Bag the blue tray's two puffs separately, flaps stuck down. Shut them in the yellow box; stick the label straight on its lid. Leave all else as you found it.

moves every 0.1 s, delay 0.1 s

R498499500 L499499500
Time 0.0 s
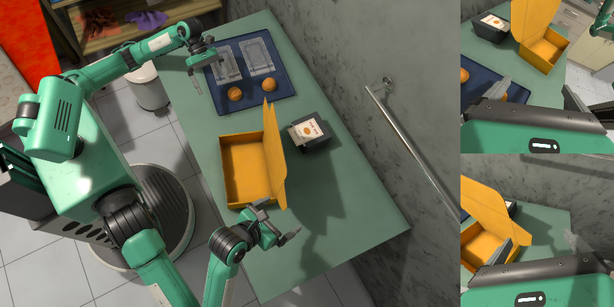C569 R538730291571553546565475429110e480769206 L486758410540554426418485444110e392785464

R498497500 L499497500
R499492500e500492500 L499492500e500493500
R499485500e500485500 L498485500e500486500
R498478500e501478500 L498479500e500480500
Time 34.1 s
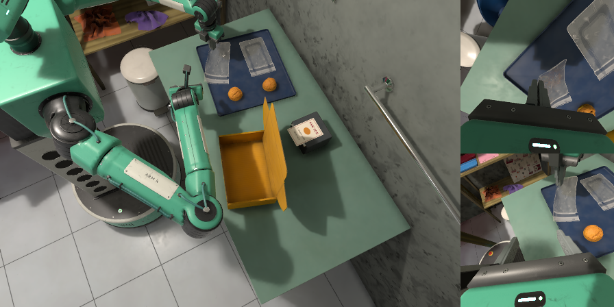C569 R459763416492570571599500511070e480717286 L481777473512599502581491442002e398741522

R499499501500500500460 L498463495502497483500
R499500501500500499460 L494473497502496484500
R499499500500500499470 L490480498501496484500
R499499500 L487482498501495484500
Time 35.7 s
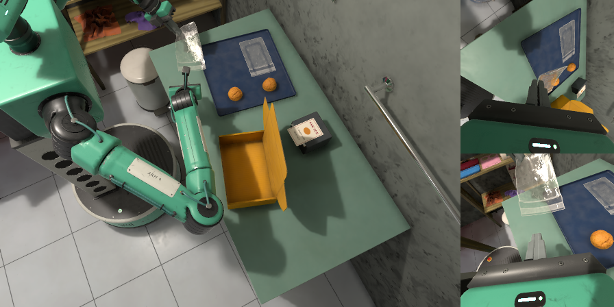C569 R457769423491564577599500511000e480723289 L448756469554583483579444476002e357742538

R492516518507500500500 L473525500488502507500
L478528501492502505500
L483531502495501503500
L487532503
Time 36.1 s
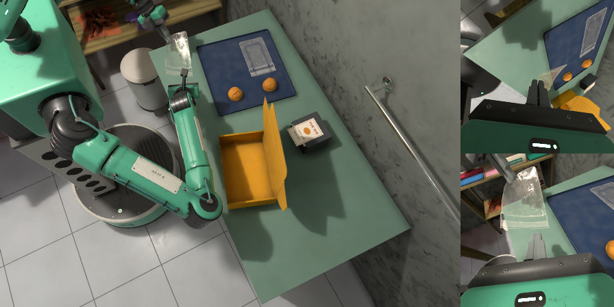C569 R455774429491557581599499511000e479734294 L437768470545583467584448483002e337740540

L489532504
L489531505
L489529504
L489526504
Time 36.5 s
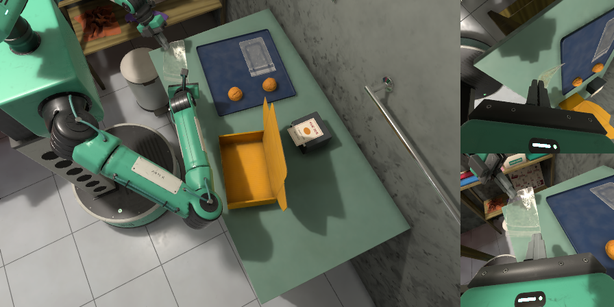C569 R455774429491557581599499511000e479734294 L433780471545583467584448484002e331740540

L491521504
L492516503
L495509501
hold
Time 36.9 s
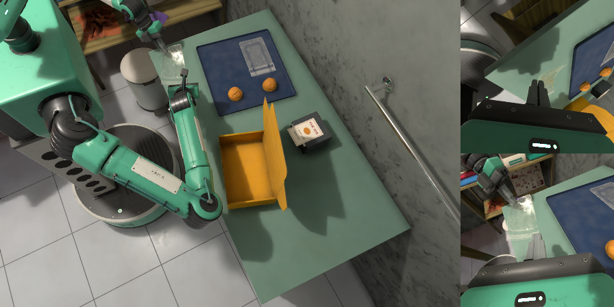C569 R455774429491557581599499511000e479734294 L430789473545583467584448484002e325739539

hold
hold
hold
hold
L500499499
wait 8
L500500499500497500500
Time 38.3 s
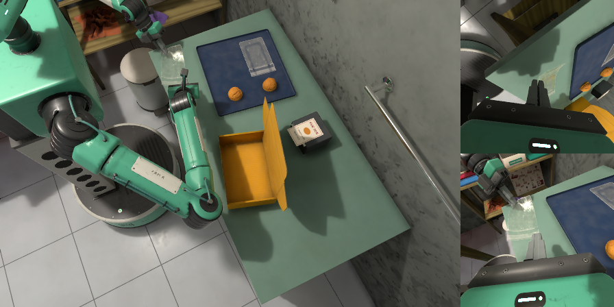C569 R455774429491557581599499511000e479734294 L430789473545583467584448484002e325740539

L500501498500494500500
L501502498500491500500
L501503498500490500500
L501503498500489500500
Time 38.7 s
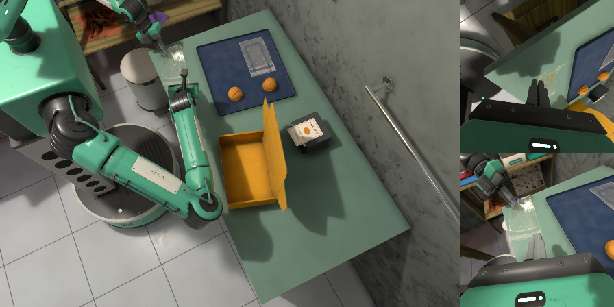C569 R455774429491557581599499511000e479734294 L430790473547583471585448490002e325741538

L501503497500489500500
L501503498500490500500
L501502499500493500500
L500501499500496500500
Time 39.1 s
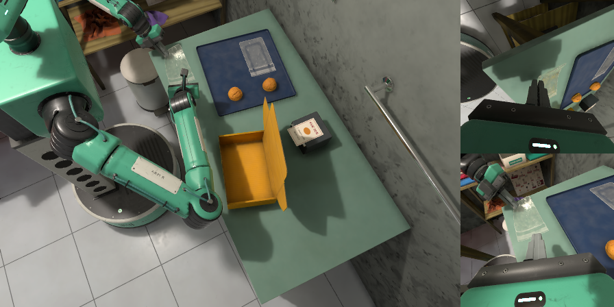C569 R455774429491557581599499511000e479734294 L431791472551583478586448503002e325746536

hold
hold
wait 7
L499500499
L499501499500500500523
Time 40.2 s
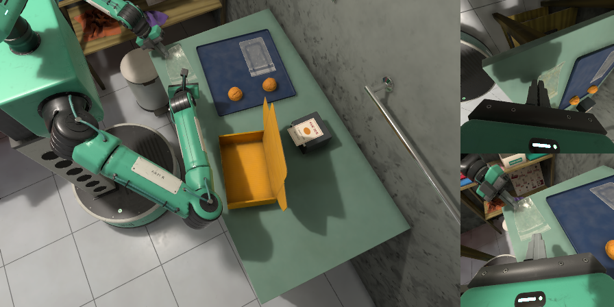C569 R455774429491557581599499511000e479734294 L431792472552583480585448506002e325747535

hold
hold
hold
hold
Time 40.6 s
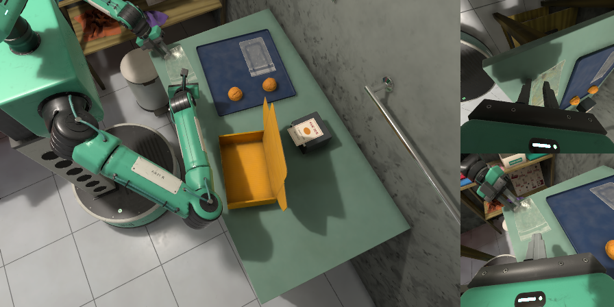C569 R455774429491557581599499511000e479734294 L431792472552583480585448506025e325747535

hold
L499498500
L499491500
R499500500 L500483499
R499503502499500500500 L503480495497499502500e509502501
R498506505498500500500e504501510 L506482491494498504500
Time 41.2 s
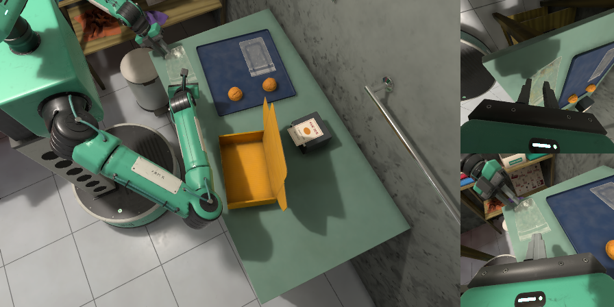C569 R455775430491558581599500511000e479735295 L431787471551583479586449508025e327747535

R496509509497500500500e505505515 L509488488490497507500
R495511511497500500500e504508517 L511494485488497509508
R495513511496500500500e503510518 L513498482486497510500
R495512510496500499500e503509518 L514499481485496511524
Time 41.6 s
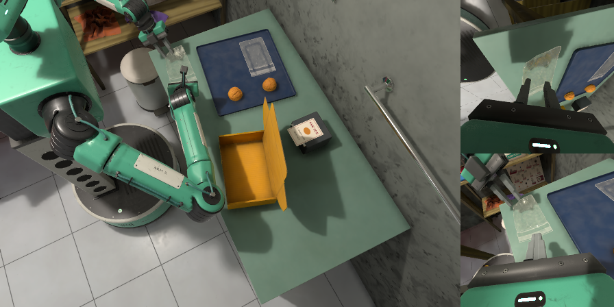C569 R453780434491562578599500511000e481737302 L436784465542585467591462519033e336752534

R495510509497500499500e503507516 L513499481485496512500
R496507507498500500500 L513499481486496512530
R498503504 L514499481487496512500
L513499481487496512527
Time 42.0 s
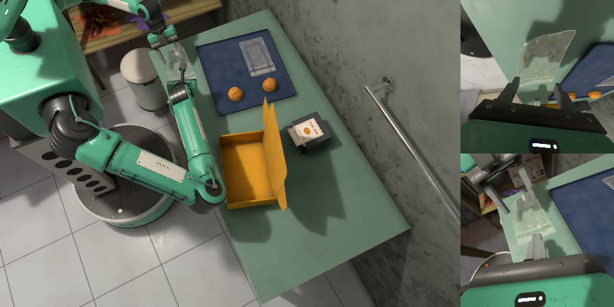C569 R452783437491564576599500511000e482740306 L441784459531583453594481529082e344757531

L511498484489497511500
R499499499 L508499488492497509500
L504499493495498505500
hold
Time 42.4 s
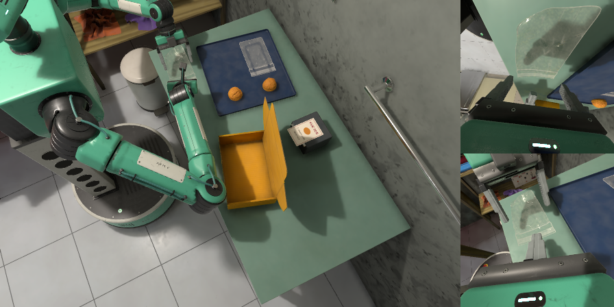C569 R452783437491564576599500511000e482740307 L446784452521579442594501535100e354762526

hold
hold
hold
R499507499502495500500 L501507495503501500505
R499513499503491500500 L502515491505502501510
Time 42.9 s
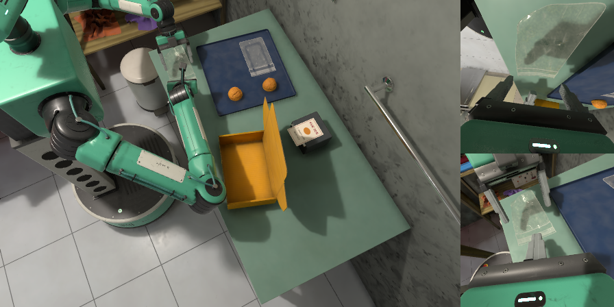C569 R452784437489563577599500514000e482739306 L446785452521579443594500534105e355762526

R500517498504489501500 L503518488505502501500
R500515498504489501500 L503517490504501501500
R500509499503493500500 L501510494
L500503497501500500500
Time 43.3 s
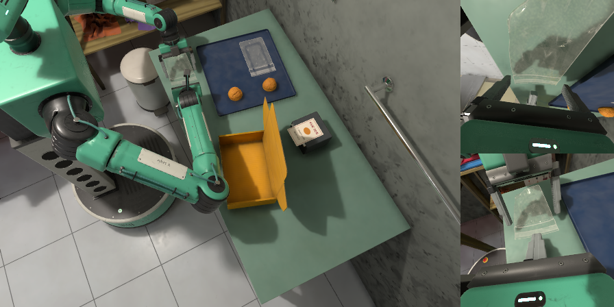C569 R452790437479559578596500527000e484735307 L448791448518583447595500533110e358764523

hold
L499499500
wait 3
R499500499
R499502499
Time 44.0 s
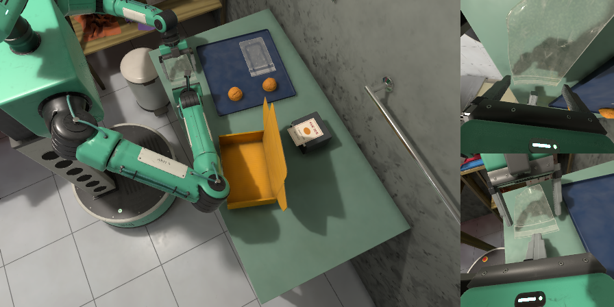C569 R452791437478559578596500527000e484734307 L448791448519583447595500533110e359765523

R499503499
R499504500
R499504500
R499504500
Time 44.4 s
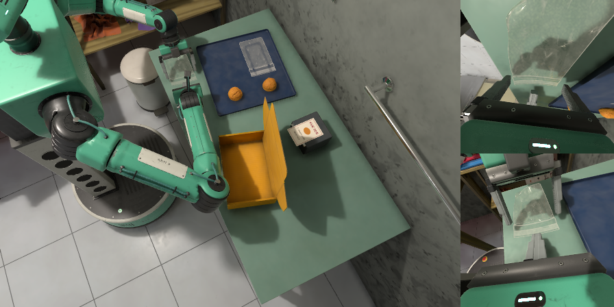C569 R452792437478559578596500527000e484735307 L448791448519583447595500533110e359765523

R499504499e502498503
R499504499
R499504500
R499504500
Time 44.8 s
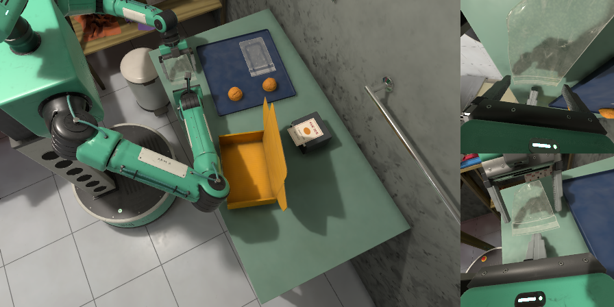C569 R452794437478559578596500527000e484735308 L448791448519583447595500533110e359765523

R499499500
hold
hold
hold
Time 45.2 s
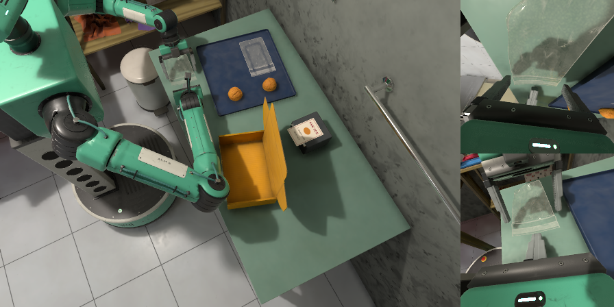C569 R452794437478559578596500527000e484735308 L448792448519583447594500533110e359765523

hold
hold
L499500500
L499501500
L499502500
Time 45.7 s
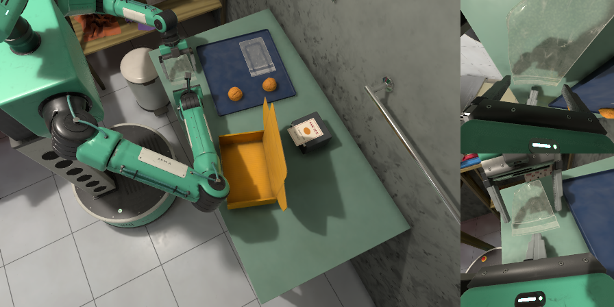C569 R452794437478559578596500527000e484735308 L448792448519583447594500533110e359765523

L499503499
L499504499
L499504500
L500504500
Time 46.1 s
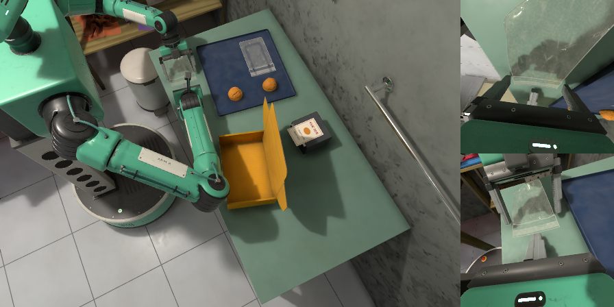C569 R452794437478559578596500527000e484735308 L447793448519583447594500533110e358765522

L500504500
L499504500
L499504500
L499499500
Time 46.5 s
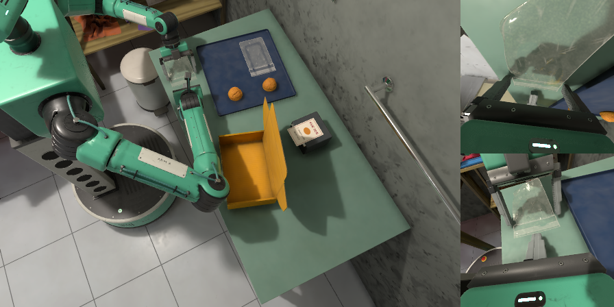C569 R452794437478559578596500527000e484735308 L447795448519583447595500533110e358766522

hold
L500499499
hold
hold
hold
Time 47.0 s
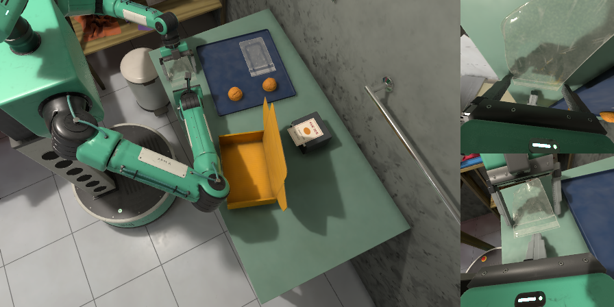C569 R452794437478559578596500527000e484735308 L447795448518583447594500533110e358766522

R499492500 L499500500
R498485501 L499501500
R498481501
R498483501
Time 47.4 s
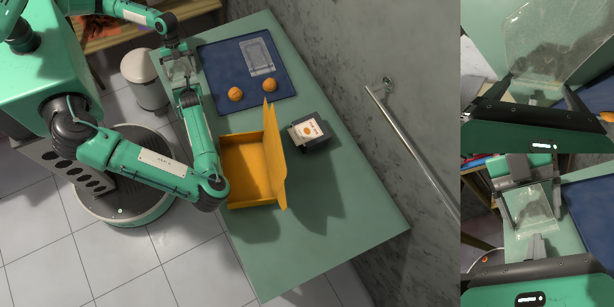C569 R452790437478559578596500527000e484734307 L447795448518583447594500533110e358766522

R499489501
hold
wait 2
L499501500500500500500
hold
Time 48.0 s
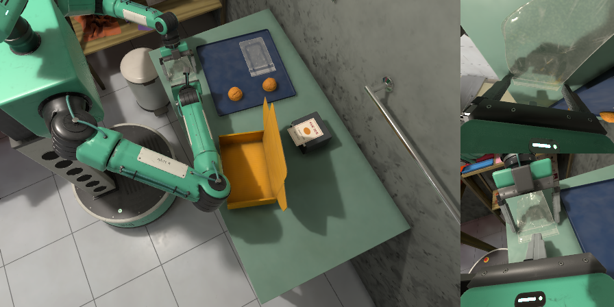C569 R452787438478559578596500527000e485733307 L447795448518583447594500533110e358766522

hold
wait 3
L499501499500500501500
hold
hold
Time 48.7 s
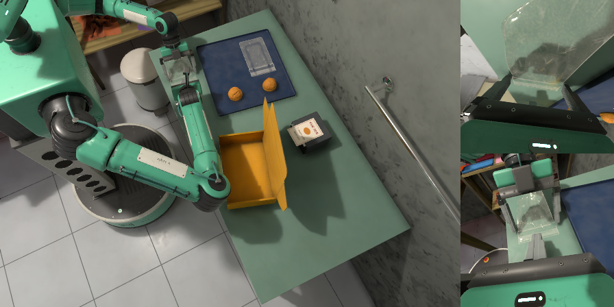C569 R452787438478559578596500527000e485733307 L447795448517583447594501533110e358766522

L499501500
hold
hold
R497496504502498501500 L499500500
R496493509504497501500 L499499500
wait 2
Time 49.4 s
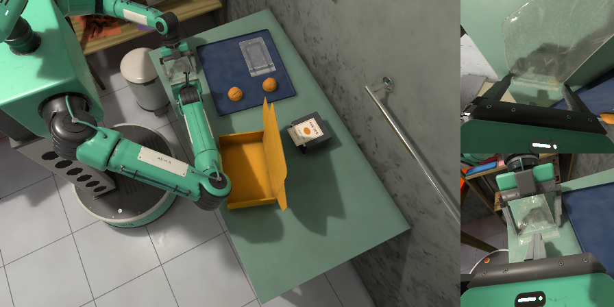C569 R451785439476557579596500530000e486732309 L447795448517583446594501533110e358766522

R498499500
L499499499501500500490
L499499499500500500490
L500499499500500500490
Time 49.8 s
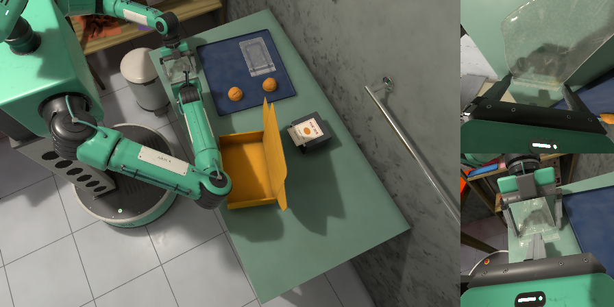C569 R451785440475556579595500530000e486732309 L447795448517583447594501533102e358766522

L500500500500500500490
L499499500500500500490
L499499500500500500490
hold
